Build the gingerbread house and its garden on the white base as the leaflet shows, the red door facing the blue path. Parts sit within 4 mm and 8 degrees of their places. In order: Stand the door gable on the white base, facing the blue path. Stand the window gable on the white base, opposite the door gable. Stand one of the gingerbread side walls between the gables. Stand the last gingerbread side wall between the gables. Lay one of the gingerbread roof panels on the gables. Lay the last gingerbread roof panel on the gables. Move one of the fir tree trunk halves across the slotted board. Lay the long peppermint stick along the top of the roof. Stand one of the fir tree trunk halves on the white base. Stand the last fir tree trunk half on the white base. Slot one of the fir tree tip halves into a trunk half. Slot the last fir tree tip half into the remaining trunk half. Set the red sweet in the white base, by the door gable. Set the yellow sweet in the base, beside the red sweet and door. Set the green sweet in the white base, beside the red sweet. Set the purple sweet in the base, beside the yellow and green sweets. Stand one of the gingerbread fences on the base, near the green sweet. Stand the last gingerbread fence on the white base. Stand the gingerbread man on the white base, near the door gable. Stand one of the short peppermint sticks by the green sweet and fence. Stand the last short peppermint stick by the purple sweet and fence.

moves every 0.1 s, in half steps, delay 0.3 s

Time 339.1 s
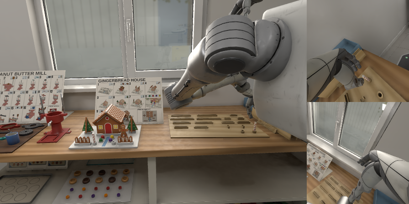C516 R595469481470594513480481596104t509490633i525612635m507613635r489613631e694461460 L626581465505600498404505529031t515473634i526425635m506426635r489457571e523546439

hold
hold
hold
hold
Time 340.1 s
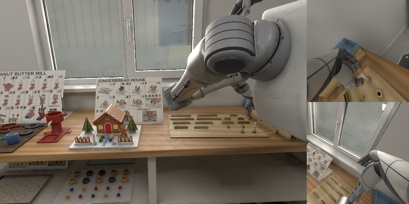C516 R595469481470594513480481596104t509490633i525612635m507613635r489613631e695461460 L625582465505600498404506529031t515473634i526425635m506426635r489457571e522546438

L499504497t500499500i500501500m500502500
L500520496t501496500i500503500m500505500
L501534494500502500500
L500534496i500503500m500505500
L499524497t500498500i500503500m500505500
L499510497t500498500i500503500m500505500
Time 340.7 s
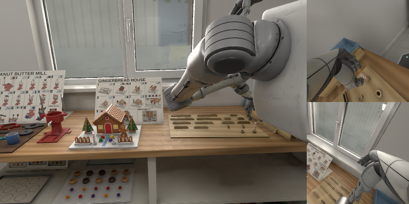C516 R595469481470594513480481596104t509490633i525612635m507613635r489613631e695461460 L626585465505600498404506529026t515471634i526427635m506429635r489457571e523548437

Li500503500m500505500
Lt500497500i500503500m500505500
Li500503500m500505500
Lt500497501i500503501m500505500
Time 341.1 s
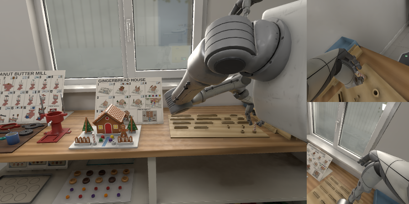C516 R595469482470594513480481596104t509490633i525612635m507613635r489613631e695461460 L626590465505600498405506530020t515468634i526430635m506434635r489457571e523550436

Lt500497501i500504501m500505500
Lt501496500i500504500m500505500
Lt501495500i500507500
Lt501494500i500506500
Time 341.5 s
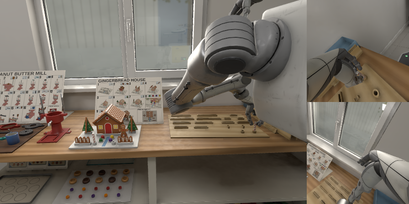C516 R595469481470594513480481596104t509490633i525612635m507613635r489613631e695461460 L626590465505600498405506530011t516465634i526434636m506441635r489457571e523550436

Li500506500
Lt500498499i499502499
L499496497t500495498i499504498m500503499r500500499
L499486497t501490496i498506497m500505497r500500497
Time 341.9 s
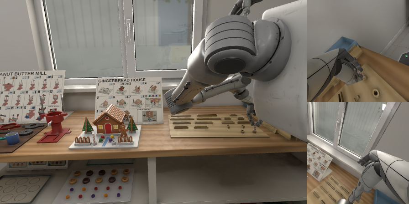C516 R595469481470594513480481596104t509490633i525612635m507613635r489613631e695461460 L626590465505600498405506530002t517461635i526440636m506445635r489457571e523550436

L495474497501498498500t501489496
L483468497501496498500t501489496i498507497r500500497
L465468493500490500500t501490497i498508497m500501500r500500497
L434474489498482499500t500491497i498509497r500500497
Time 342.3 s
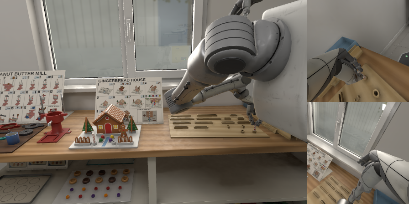C516 R595469482470594513480481596104t509490633i525612635m507613635r489613631e695461460 L626589465505600498405506530000t517460634i526441636m507447635r489457570e523549437

L409480488497474498500t500491497r500500497
L394486486495470497500t500491497r500499497
L390488486495468497500t500491497r500499497
L391492484495468497500t500490497r500499497
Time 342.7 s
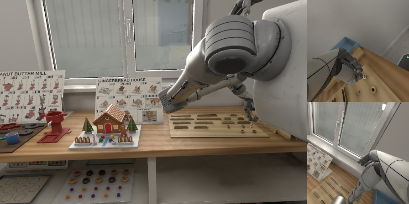C516 R595469482469594513480481596104t509490633i525612635m507613635r489613631e694461460 L616582463506600498402507519000t517458634i526440636m507448634r489456566e509549432

L391492484495470497500t500490497
L390492486495470497500t500490497r500499498
L390492486494468499500t500490497
L391494484494468499500t500490497r500498499
